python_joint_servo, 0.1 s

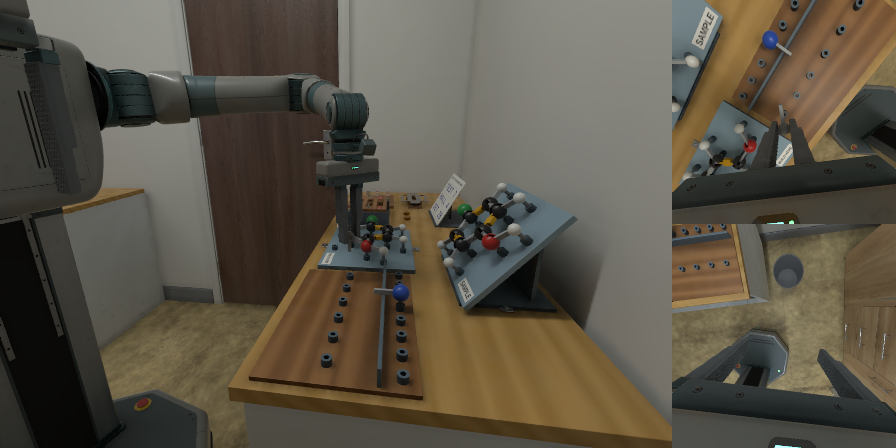R joints 122 41 -103 127 -66 83 -99, 453 -172 288, 0 0 -100, 0 -100 0, 128. L joints 97 56 -106 108 90 -78 18, 577 340 103, 2 0 -100, -55 -84 -1, 20. Torso joints 655. Base. Camera 834 -285 337, -40 87 -29, 91 42 -2
right.servo_j([2.126, 0.724, -1.806, 2.208, -1.156, 1.449, -1.731])
right.gripper.move(0.128)
left.servo_j([1.698, 0.977, -1.853, 1.878, 1.572, -1.365, 0.312])
left.gripper.move(0.020)
torso.move(0.655)
base.move(0.000, 0.000, 0.000)

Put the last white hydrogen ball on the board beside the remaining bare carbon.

right.servo_j([2.126, 0.723, -1.806, 2.207, -1.156, 1.450, -1.731])
left.servo_j([1.704, 1.085, -1.856, 1.933, 1.561, -1.387, 0.619])
left.gripper.move(0.017)
